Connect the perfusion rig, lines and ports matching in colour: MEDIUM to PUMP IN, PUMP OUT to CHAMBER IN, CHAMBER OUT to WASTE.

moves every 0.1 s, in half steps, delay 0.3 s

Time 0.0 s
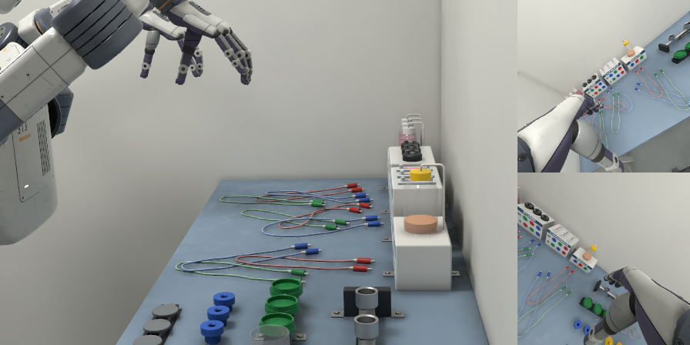C515 R475558625500600500599500488096t515488623i521606624m504606625r487607622l472604602e442527547 L446568720500600500401500512096t515512623i521394624m504394625r487393622l472396602e351554747

hold
Lm500502500
Li498500500m500519499r500511501l500502501
Li496500500m500544485r500542494l502524507
Li495500500m502556462r502564467l506554496
Lm502543456r503553448l507562468
Li498500500m502519467r502525453l504539454
Lr501504475l502513462
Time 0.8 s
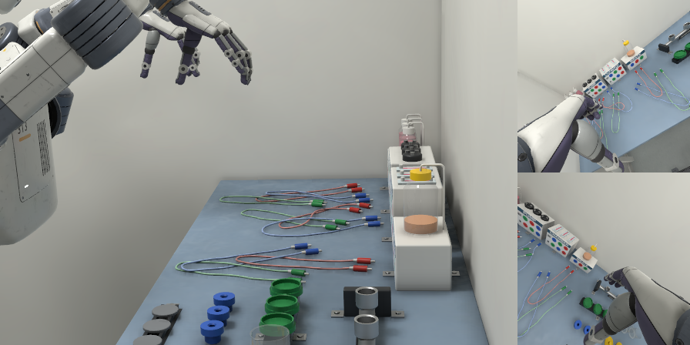C515 R475558625500600500599500488096t515488623i521606624m504606625r487607622l472604602e442527547 L446568720500600500401500512087t515512623i518395624m504426618r487421621l473409608e351554747

Lm500501494l500499484
Lm500500496r500499497l501500495
Lr500500498 B500502496
Ll500500498 B500508486
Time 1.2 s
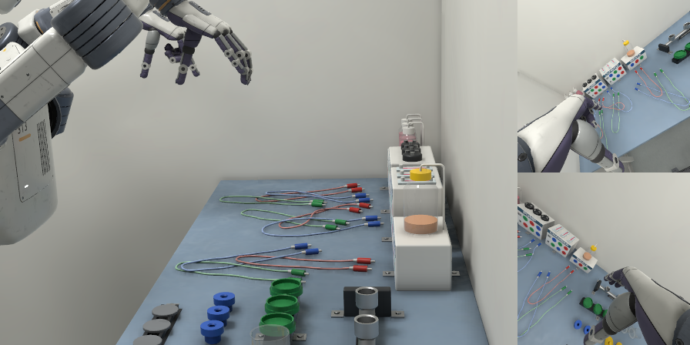C515 R475558625500600500599500488096t515488623i521606624m504606625r487607622l472604602e442527547 L446568720500600500401500512072t515512623i516395624m506456578r490460568l478461563e351554747

B500516472
Ll500500499 B500524457
B499531446
B497536437
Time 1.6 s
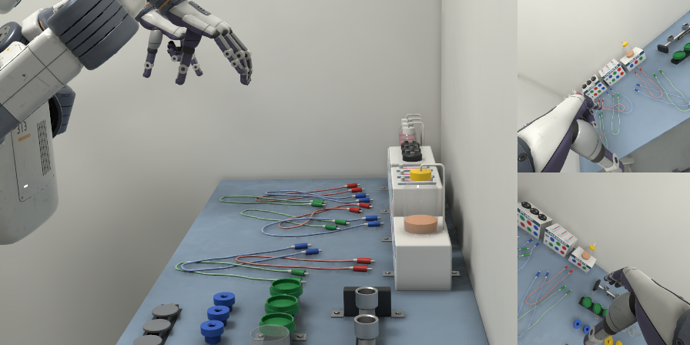C515 R475558624500600500599500485096t515488623i521606624m504606625r487607622l472604602e440527547 L448568719500600500401500514072t515512623i516395624m506456575r490460566l478461560e353554749

B495539430
B493542425
B491542426
B489540428
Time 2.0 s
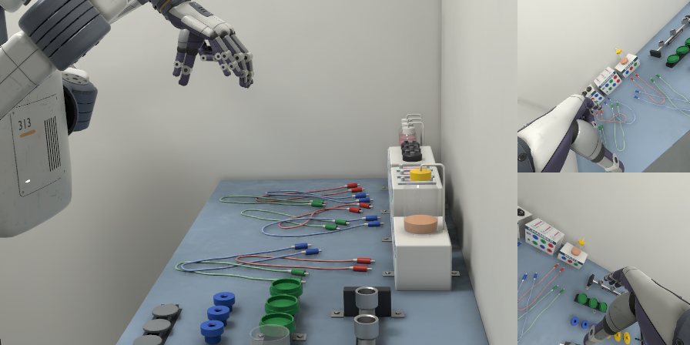C515 R476559619500600500595500469096t515488623i521606624m504606625r487607622l472604602e430527548 L466568717500600500405500531072t515512623i516395624m506456575r490460566l478461560e374554761

B487535433
B487530440
B489524451
B491518464
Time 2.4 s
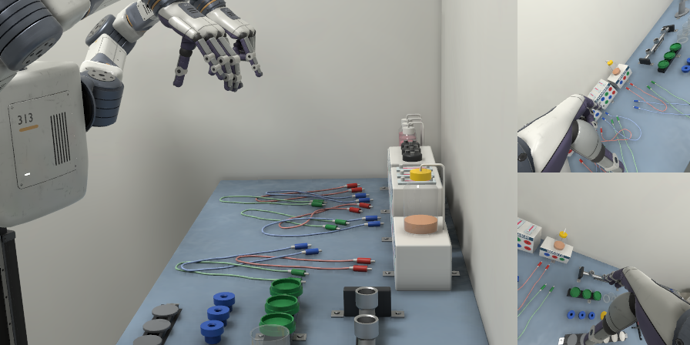C515 R472559613500600500586500449096t515488623i521606624m504606625r487607622l472604602e412527554 L484568711500600500414500551072t515512623i516395624m506456575r490460566l478461560e405554774

B494511478
hold
hold
hold
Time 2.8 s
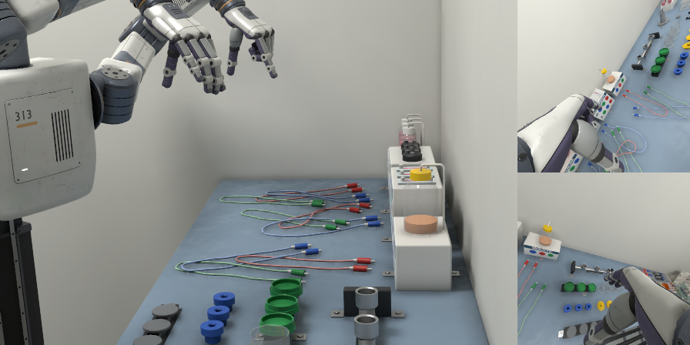C515 R467558610500600500578500438096t515488623i521606624m504606625r487607622l472604602e398527560 L491568706500600500422500562072t515512623i516395624m506456575r490460566l478461560e424554779

hold
hold
hold
hold
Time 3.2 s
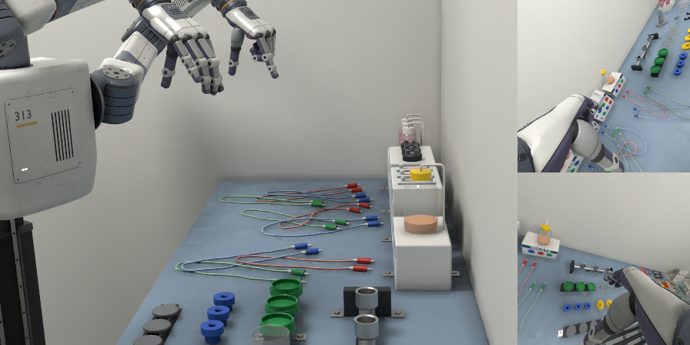C515 R466558609500600500578500437096t515488623i521606624m504606625r487607622l472604602e397527561 L491568705500600500422500562072t515512623i516395624m506456575r490460566l478461560e426554779

hold
hold
R500506500 L500506500
R500520500e500518500 L500520500e500518500
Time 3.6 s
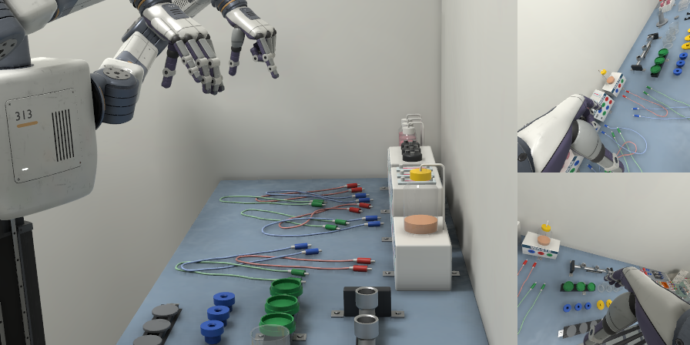C515 R467558610500600500578500437096t515488623i521606624m504606625r487607622l472604602e397527561 L492568705500600500422500562072t515512623i516395624m506456575r490460566l478461560e426554779

R500536500e500536500 L500536500e500536500
R500548500e500546500 L500548500e500546500
R502550500e500546498 L502550500e498546500
R500546500e500544500 L500546500e500544500
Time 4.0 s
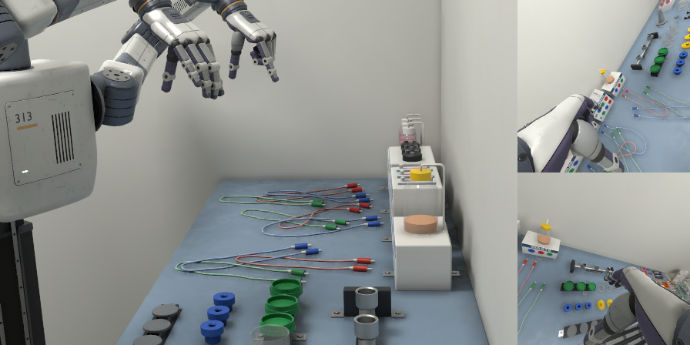C515 R466561610500600500578500437096t515488623i521606624m504606625r487607622l472604602e397529561 L491571705500600500422500562072t515512623i516395624m506456575r490460566l478461560e426555779

R500532500e500540502 L500532500e504540499
R500514500e500524502 L500514500e504524499
R500504500e500508502 L500504500
hold
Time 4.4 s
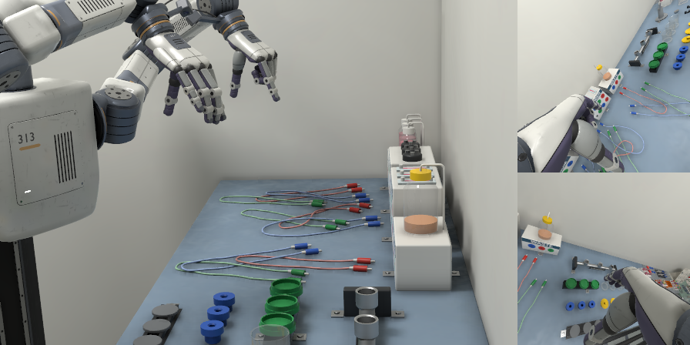C515 R467572610500600500578500437096t515488623i521606624m504606625r487607622l472604602e397538560 L492581705500600500422500562072t515512623i516395624m506456575r490460566l478461560e425565779

hold
hold
L515522512496486500500t500496501i499504501
L527542524490470499500t500488501i499511501
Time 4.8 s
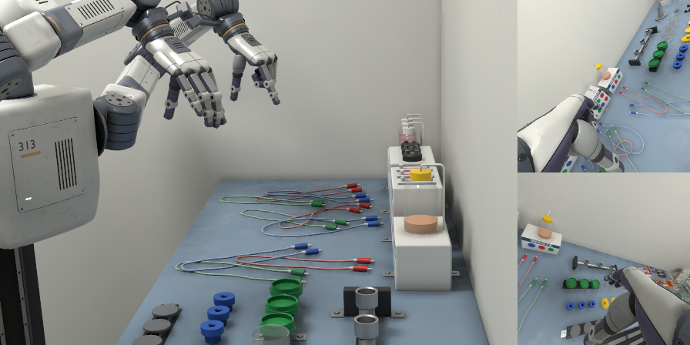C515 R467572610500600500578500437096t515488623i521606624m504606625r487607622l472604602e397541561 L492582705500600500422500562072t515512623i516395624m506456575r490460566l478461560e426568779

L533550530488464499500t500489501i500511501
L533550530490464497500t500488499i500513496
L533550528490464497500t500490494i500513489
L533550528490462499500t500488487i501514483
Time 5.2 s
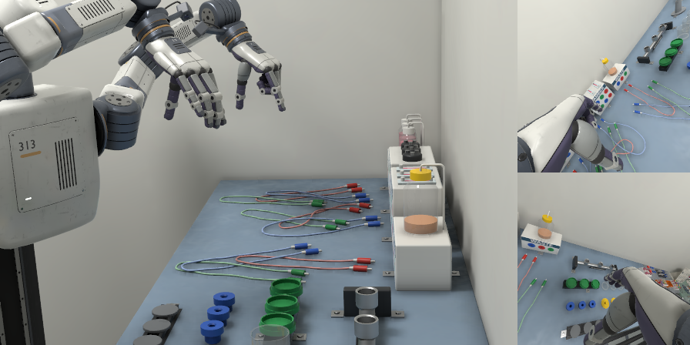C515 R467572610500600500578500437096t515488623i521606624m504606625r487607622l472604602e397541561 L495587708501600496414503551060t515505624i515403625m506456575r490460566l478461560e423569779

L533550528488462499500t500488484i501511486
L533550528490464497500t501489488i502510493
L533550528490464497500t501487493i501510498
L533550528490464499500i501512500
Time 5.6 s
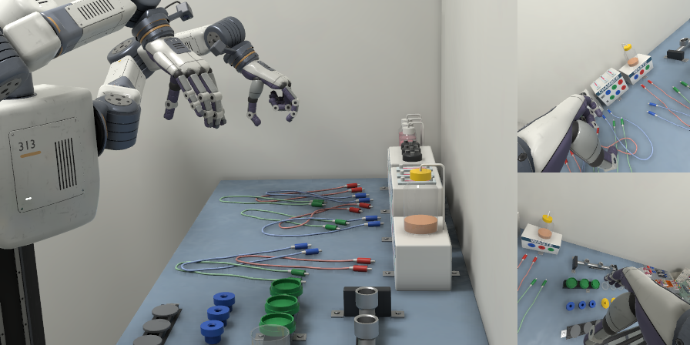C515 R467572610500600500578500437096t515488623i521606624m504606625r487607622l472604602e397541561 L502598714504599488404507526036t516490616i516421612m506456575r490460566l478461560e416568779

L531550528490464499500t501489499i501510500
L533552528490464497500i501505500
L533550528490464497500t501495500i501503500
L533550528488464499500i500501500
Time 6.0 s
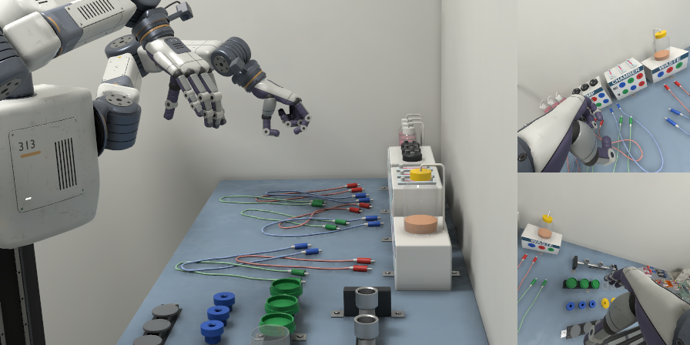C515 R467572610500600500578500437096t515488623i521606624m504606625r487607622l472604602e397541561 L509609720509598482400509499017t517476606i517433608m506456575r490460566l478461560e414566779

L533550528488462499500t500498498i501510496m500500498r500499499l501500499
L531550526490462497500t500501500i500501500m500500499r500499500l501500500
L531550526490464497500t500494497i501507497r500500499l500500499e536530504
L533550526490464499500t500499501i499496502m500500501r500500501l500500501
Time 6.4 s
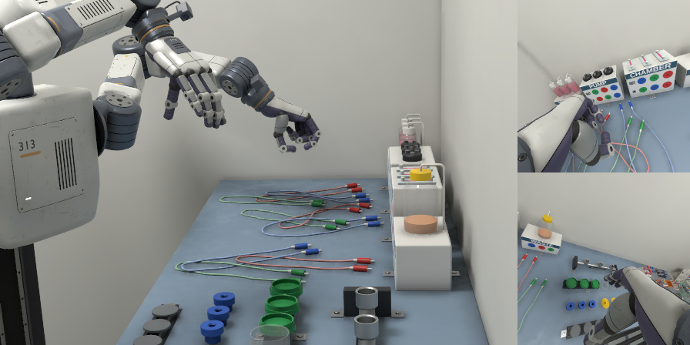C515 R467572610500600500578500437096t515488623i521606624m504606625r487607622l472604602e397541561 L517619726515596477404509473008t518470607i518437608m506456574r490460566l478461560e417566779

L533550528490462499500
L531550528490462499500
L533550526490464499500
L533550526490464499500
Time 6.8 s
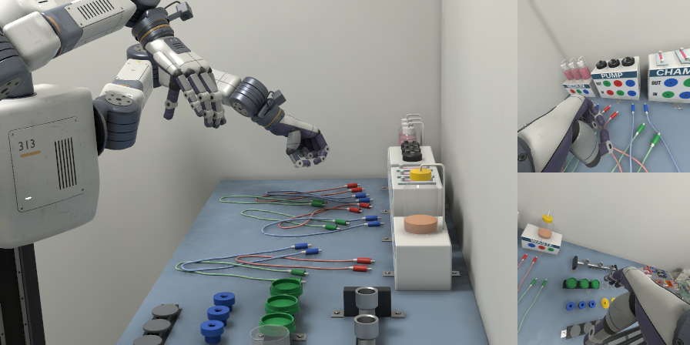C515 R467572610500600500578500437096t515488623i521606624m504606625r487607622l472604602e397541561 L524630732523594475415507448003t518467605i518441607m506457574r490460566l479461559e424571780

L535554528490464499500
L535556530490466499500
L535550528492476499500
L533542526496486498500
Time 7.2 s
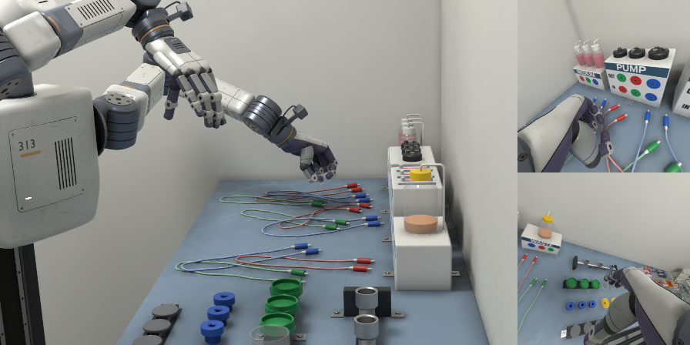C515 R467572610500600500578500437096t515488623i521606624m504606625r487607622l472604602e397541561 L531641738531592476432503426006t517468606i518438608m506456574r490460566l479461560e433576779

L520524517
L505508507500498500500
hold
hold
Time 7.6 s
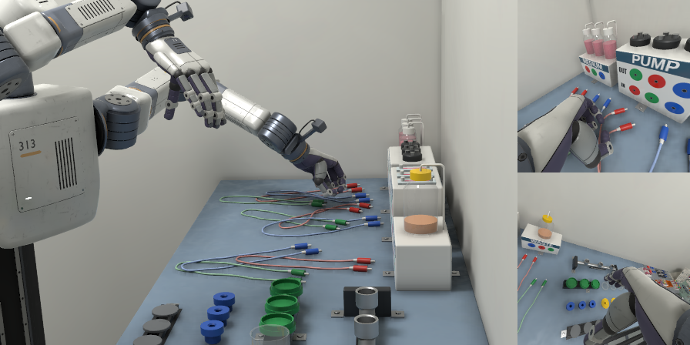C515 R467572610500600500578500437096t515488623i521606624m504606625r487607622l472604602e397541561 L538651743536590476444500417006t517468606i518438608m506456574r490460566l479461560e441579778

L516508486500502500500t500503500i500497500
L531518474500506500500
L536526468500508500500
L531528474500506500500
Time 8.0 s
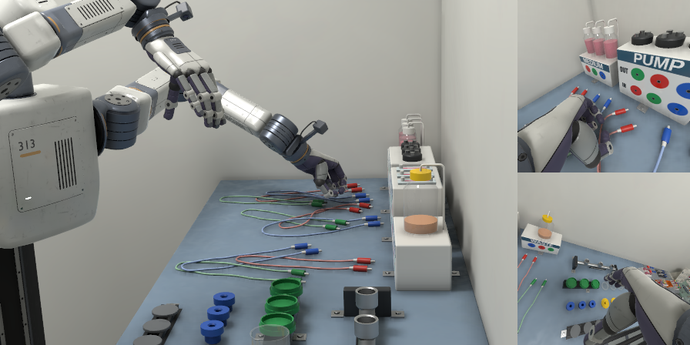C515 R467572610500600500578500437096t515488623i521606624m504606625r487607622l472604602e397541561 L538651744536590476445500417006t517468606i518438608m506456574r490460566l479461560e442580778

L520526482
L509524493
L502514498
hold
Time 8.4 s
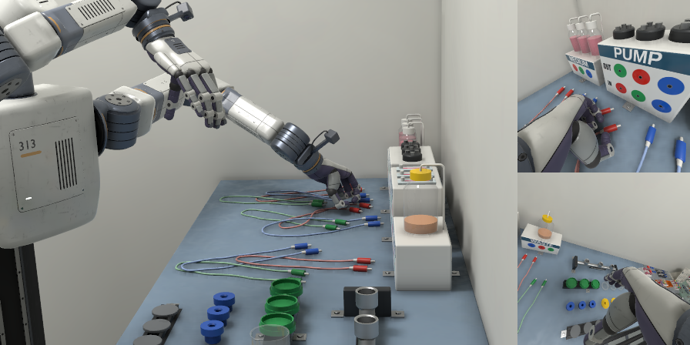C515 R467573610500600500578500437096t515488623i521606624m504606625r487607622l472604602e397541561 L546656738534590475441500419010t517471606i518435608m506456574r490460566l479461560e450582775

L500500500
Lt500495500i500505500
hold
Li500505500
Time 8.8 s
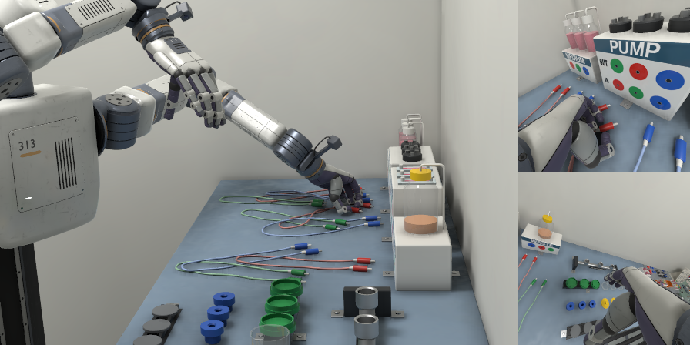C515 R467572610500600500578500437096t515488623i521606624m504606625r487607622l472604602e397541561 L546659737534590475441500419010t517471606i518435608m506456574r490460566l479461560e453583774

Li501505500
Lt500499500i501505500
Lt500499500i501506500
Li500501499
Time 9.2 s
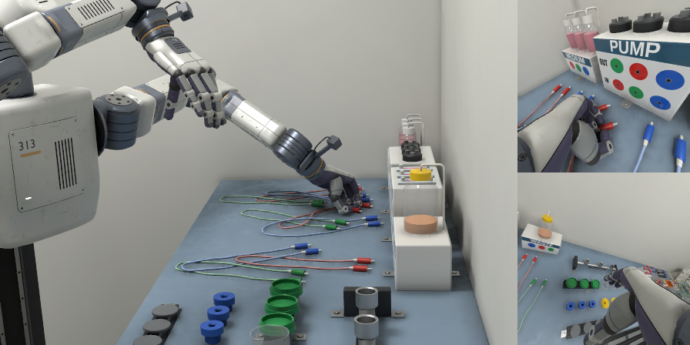C515 R467572610500600500578500437096t515488623i521606624m504606625r487607622l472604602e397541561 L546659737534590475441500419003t517466606i518440608m506457574r490460566l479461560e453583774

Lt500498498i500503497r500500499l500500499
Lt501494496i501506496m500500497r500500497l500500497
Lt501492495i502509495l501500497
Lt501493496i502507496m500500497r500500497
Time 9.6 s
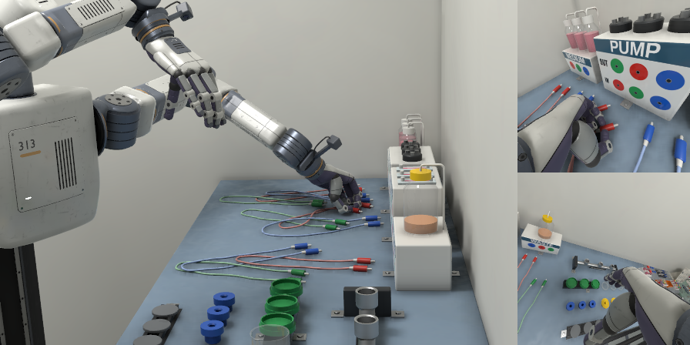C515 R467572610500600500578500437096t515488623i521606624m504606625r487607622l472604602e397541561 L546659737535590475441500419001t517466607i519444608m506457574r490460566l479461560e453583774

Lt500495498i501505498m500500497r500500497l501499497
Lt500496499m500500497
Li500504498m500500497r500500497
Lm500500497r500500497l500500498
